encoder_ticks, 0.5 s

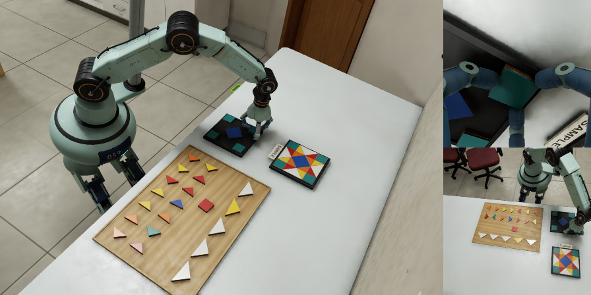R joints -48 42 80 -11 52 41, 367 442 16, 0 -1 -100, 97 23 0, 42, tips 0 -29 132, 25 14 132, -25 14 132. Torso joints 175. Base. Camera 987 -475 1036, -45 53 -72, 70 71 8
1497,2526,2954,1927,2639,2516,42,0,-29,132,25,14,132,-25,14,132,175,0,0,2048

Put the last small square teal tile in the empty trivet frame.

1497,2529,2951,1927,2640,2515,47,0,-32,132,28,16,133,-28,16,133,175,0,0,2048
